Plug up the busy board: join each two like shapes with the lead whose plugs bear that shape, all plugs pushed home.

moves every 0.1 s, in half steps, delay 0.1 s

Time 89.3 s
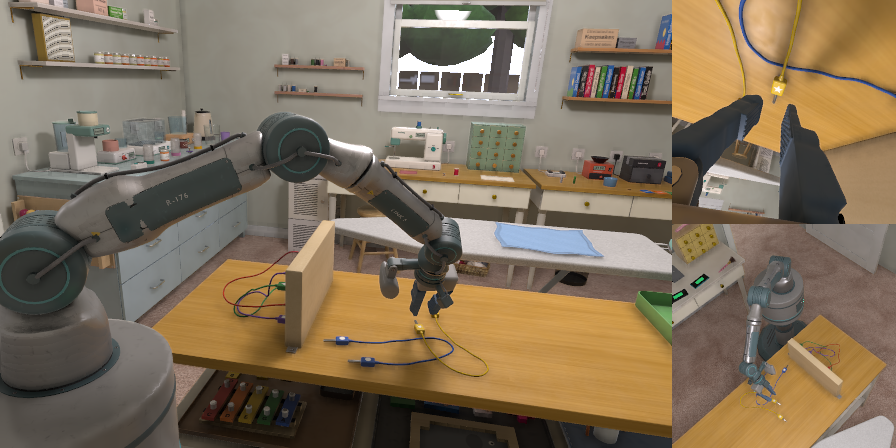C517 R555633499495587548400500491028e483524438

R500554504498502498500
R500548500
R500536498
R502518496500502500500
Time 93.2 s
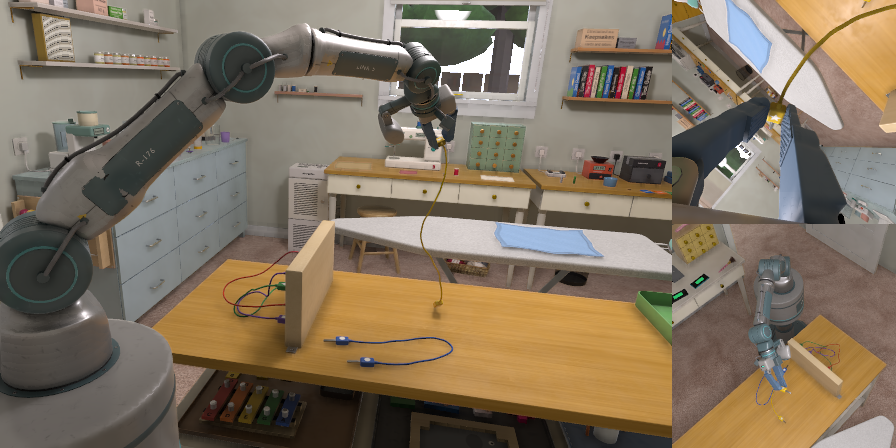C517 R566533532536566565411546503019e460493441

hold
hold
R497474501503504499500
R497448507507508498500
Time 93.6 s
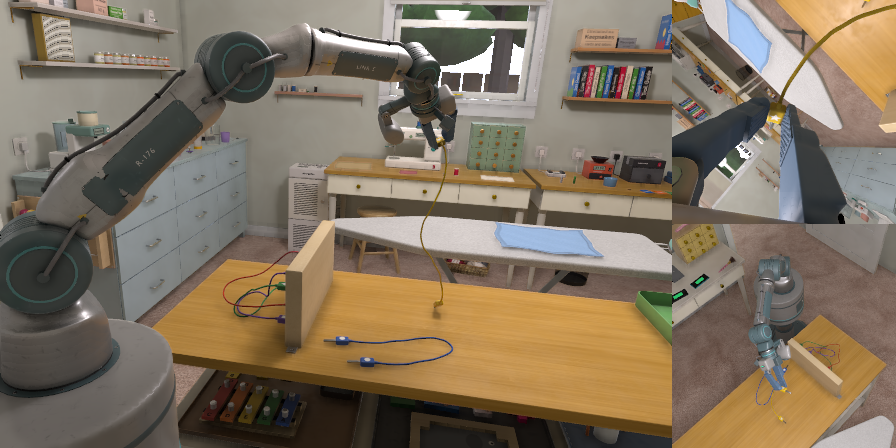C517 R566532532537566566411546504019e459493441

R492414510509514499500
R488394511513518498500
R479374506516524501500
R469362499522528504500
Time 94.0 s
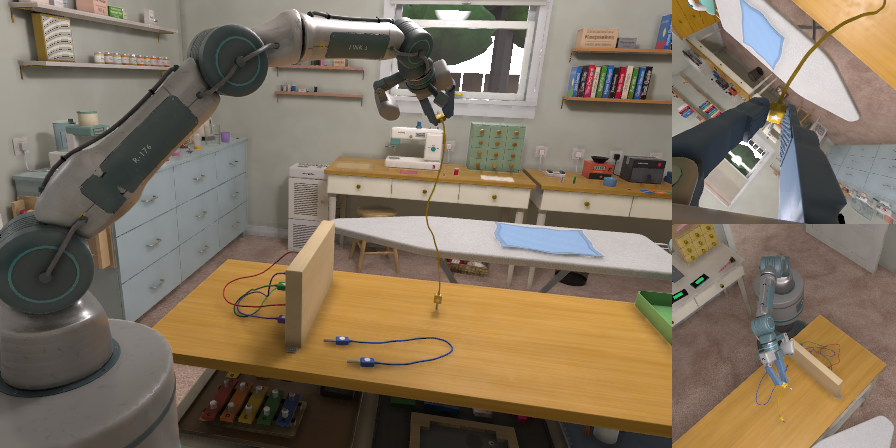C517 R564513535545560566413545518019e455489442

R455360489525532508500
R445364481526534511500
R431374473526536515500
R419384466527538519500
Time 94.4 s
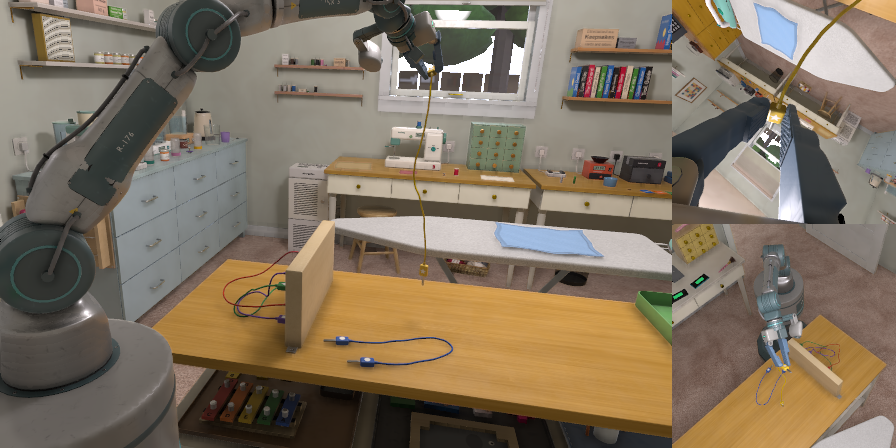C517 R554486532556553564417533546019e443479438

R406398461529538523500
R397408455530538523500
R387422450533538525500
R381436446536538527500
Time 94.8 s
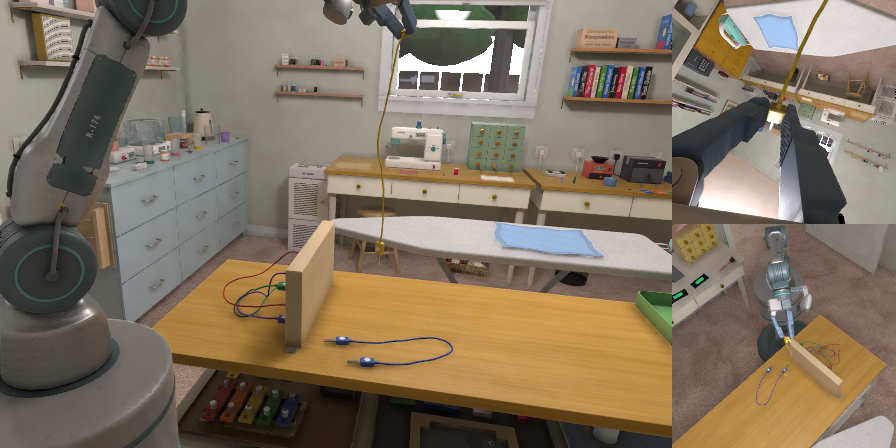C517 R534468524565549558430508571019e423468428

R376450444536536528500
R374462441539534528500
R372478443539532528500
R369492441540530527500
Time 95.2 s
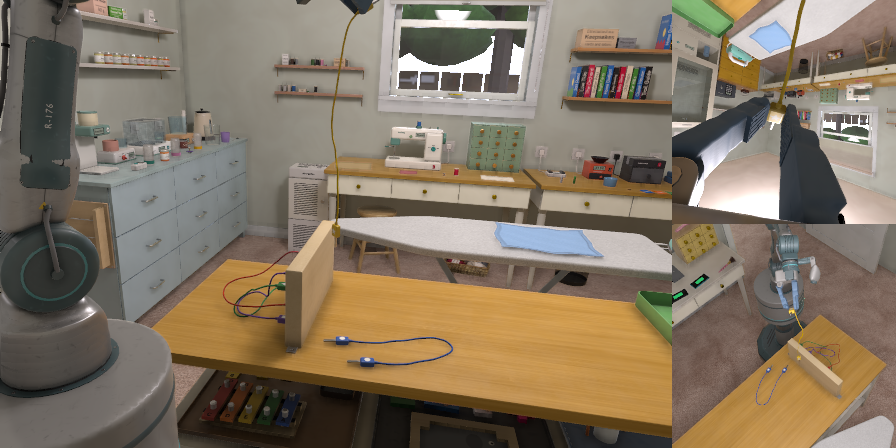C517 R508460514570546555451476584019e402461411

R369508444539526528500
R369520446538522528500
R370536451534516526500
R371548456531510524500
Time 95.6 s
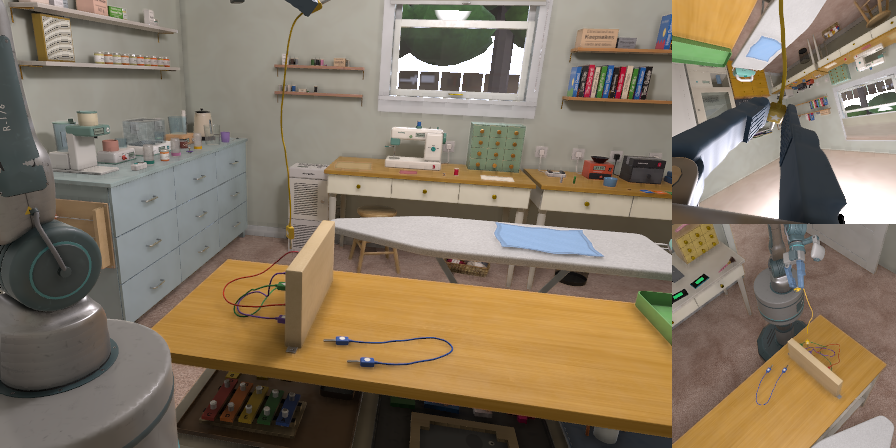C517 R482463503571543555471447580019e387462390

R375560461529506525500
R381572466525502526500
R389586471522500525500
R401600475515498524500
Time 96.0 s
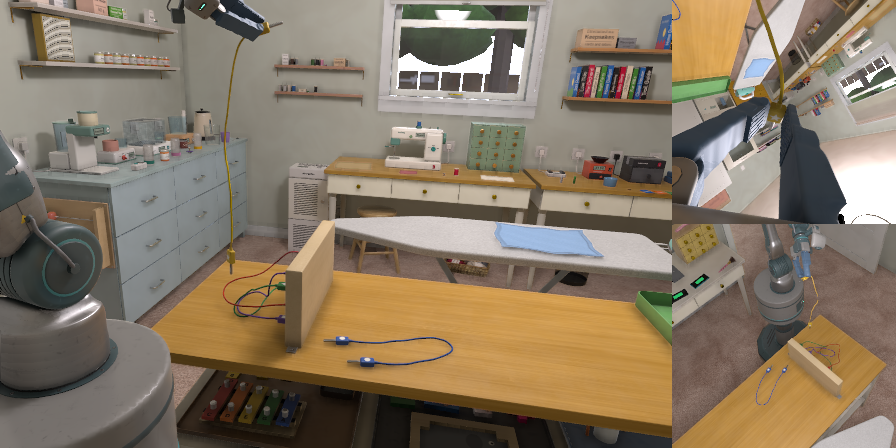C517 R458477496567543561482429569019e383468369

R422616483509500525500
R443628492504502523500
R463632504494504519500
R474626512486504517500
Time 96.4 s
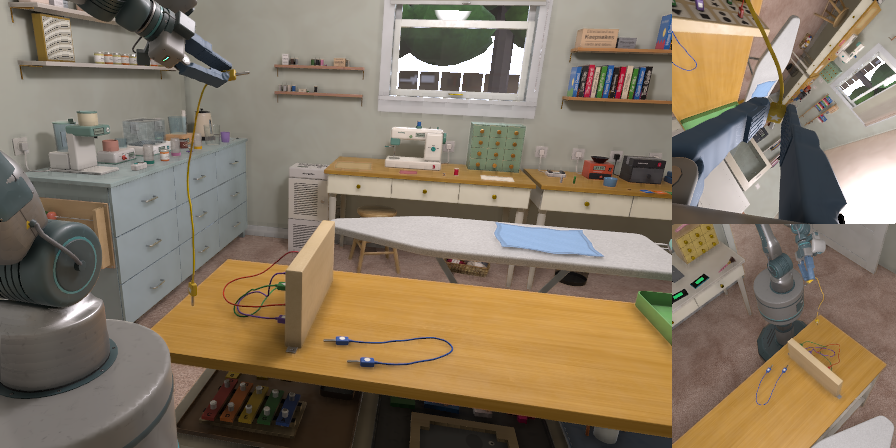C517 R445502494561549562493425566019e387471361

R482610521482502512500
R482592530480498508500
R481576534480494505500
R481566535481494502500
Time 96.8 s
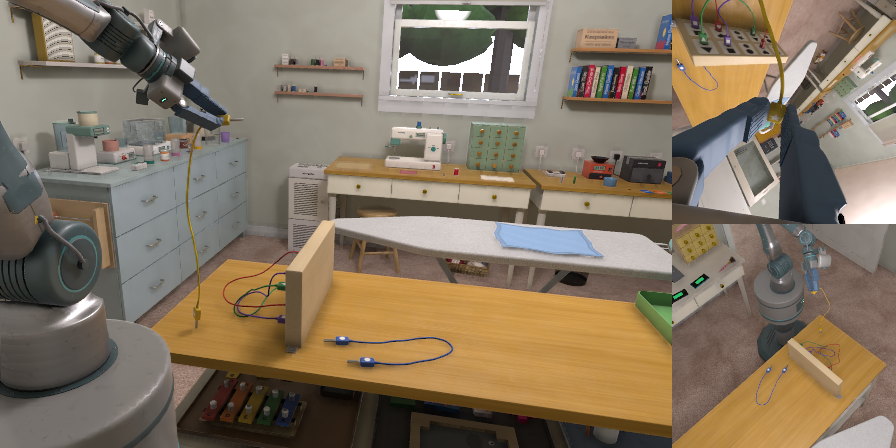C517 R442522499558560555497434575019e391466371

R481560537481494502500
R482558540482494503500
R481562546482492503500
R482566551482492502500
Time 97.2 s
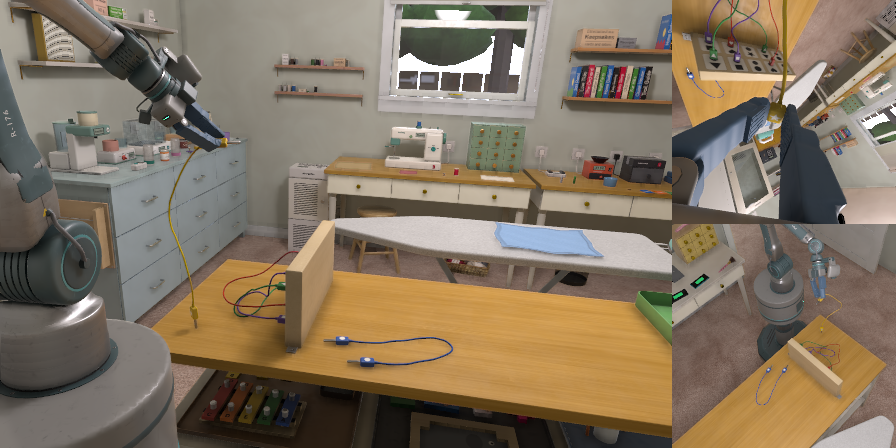C517 R438534508555568549495445583019e394462386

R481572559482494502500
R483582565480494502500
R486592574478494502500
R492600576478496503500
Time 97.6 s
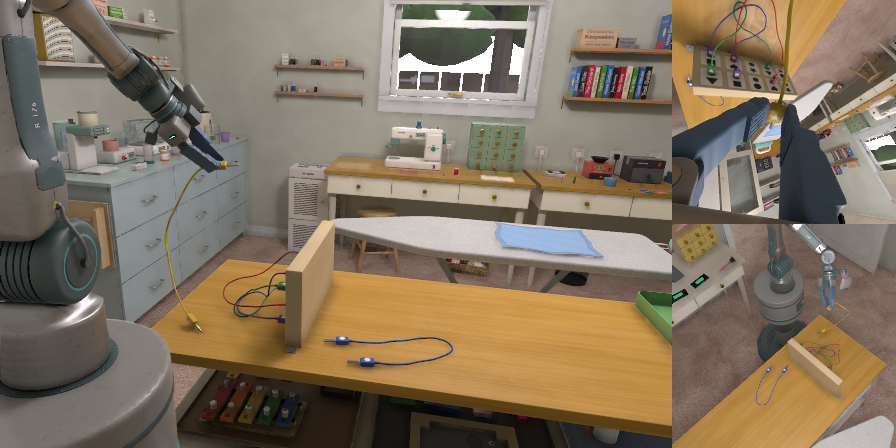C517 R435551521552575540492458590019e396461410

R504608575478500502500
R517612566480502501500
R540616553482506502500
R561614535482512502500
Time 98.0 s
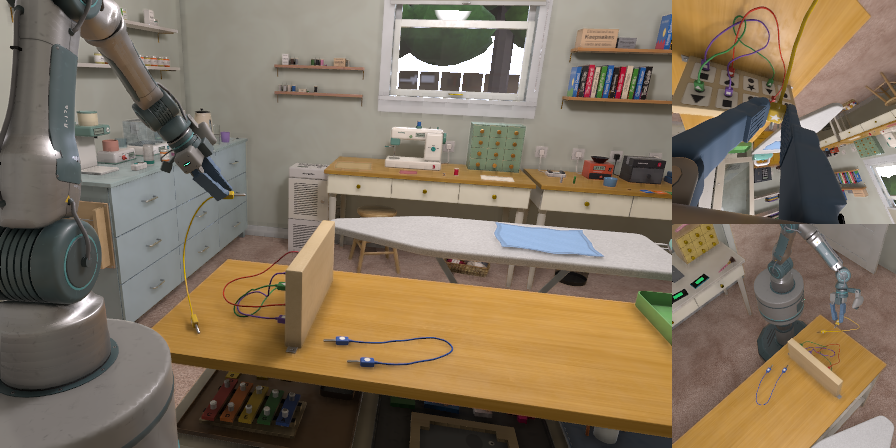C517 R438575535552581527494472596019e398467439

R580610515484516502500
R589606502484518502500
R588608491484516502500
R579612485484516502500
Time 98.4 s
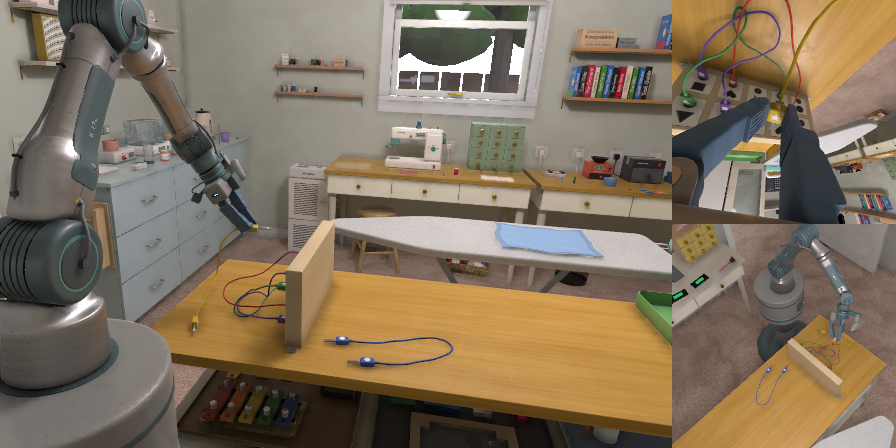C517 R454598537552585511506484599019e407479461

R566620484484514502500
R556622483484512503500
R546614484486510502500
R540596485490508502500
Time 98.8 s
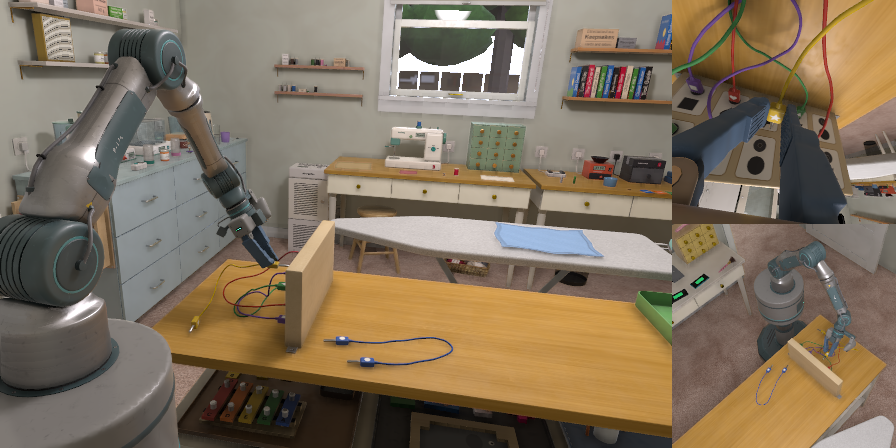C517 R467623535550586496515496599019e416494477

R532568486494506501500
R524546488496504501500
R513522492498502500500
R507510495
